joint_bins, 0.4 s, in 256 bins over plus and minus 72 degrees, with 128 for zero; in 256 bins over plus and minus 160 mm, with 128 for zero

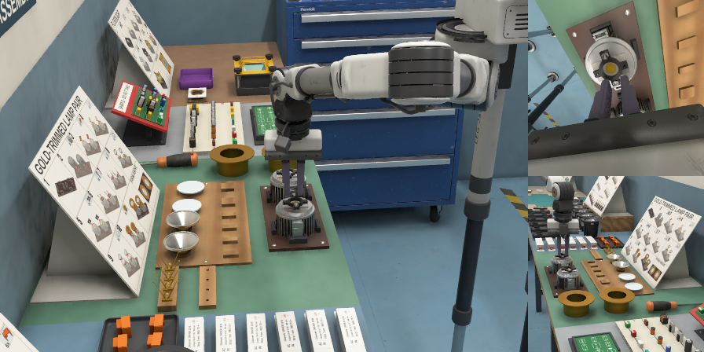R joints -62 109 97 136 81 72 27, 571 -32 93, 0 0 -100, 99 -15 0, 15. Torso joints 590. Base. Camera 766 1242 741, -10 -90 -43, -99 12 -2

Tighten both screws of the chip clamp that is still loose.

129 122 128 128 132 132 84 0 129 128 128 128
